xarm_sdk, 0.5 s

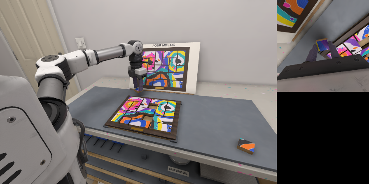R 803 66 65, -2 0 -100, -52 -85 0, 37. Base. Camera 194 -193 389, 81 35 -47, 35 -93 -9
arm.set_servo_cartesian([803.2, 65.9, 64.6, 179.7, 0.9, -31.4])
arm.set_gripper_position(289)
base.move(0.0, 0.0, 0.0)

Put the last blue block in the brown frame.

arm.set_servo_cartesian([763.7, 27.0, 73.2, 179.3, 0.2, -81.6])
arm.set_gripper_position(214)
